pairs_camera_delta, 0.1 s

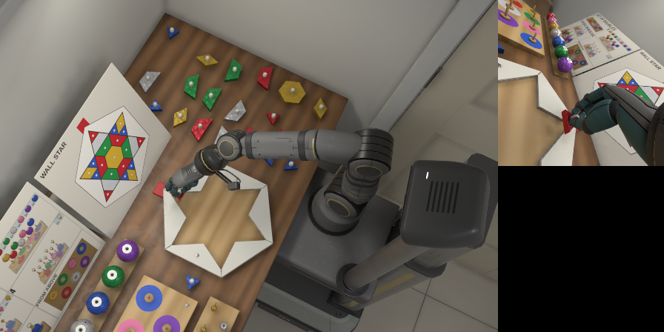R -172 61 1455, -23 40 89, -91 22 -34, 4, tips 14 31 104, 20 47 105, 5 48 105. Base. Camera 1461, 11 -36 -93

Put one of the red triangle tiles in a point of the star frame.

position x=-2 y=+5 z=+13 rotation rx=+0.8 ry=+0.4 rz=-1.7 grip=-4 thumb thumb_x=+0 thumb_y=+9 thumb_z=-3 index index_x=-1 index_y=-4 index_z=-1 middle middle_x=+0 middle_y=-6 middle_z=-2
